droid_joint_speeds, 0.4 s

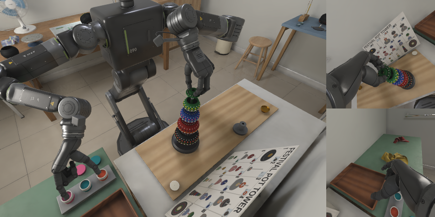R joints 37 84 -46 123 29 -79 142, 454 -463 997, 63 10 -77, 13 -99 -2, 58, tips 15 -3 124, 15 97 125, 6 44 74, -10 41 66, -21 39 59. L joints 93 14 -71 104 59 -106 79, 452 -21 1127, -1 1 -100, -100 1 1, 21, tips 15 -26 124, 23 -62 125, 6 -63 125, -10 -43 56, -22 -42 51. Torso joints 326. Base. Camera 749 -382 1515, -55 41 -73, 61 79 -1

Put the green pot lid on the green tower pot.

[-0.04, -0.03, -0.04, -0.03, -0.06, 0.03, 0.03, 0.39, 0.000, 0.000, 0.000, 0.000, 0.000, 0.000, 0.000, 0.000, 0.000, 0.000, 0.000, 0.000, 0.000, 0.000, 0.000, 0.03, 0.06, -0.20, 0.05, 0.03, 0.16, 0.10, 0.93, 0.000, 0.000, 0.000, 0.000, 0.000, 0.000, 0.000, 0.000, 0.000, 0.000, 0.000, 0.000, 0.000, 0.000, 0.000, 0.023, 0.000, 0.000, 0.000]
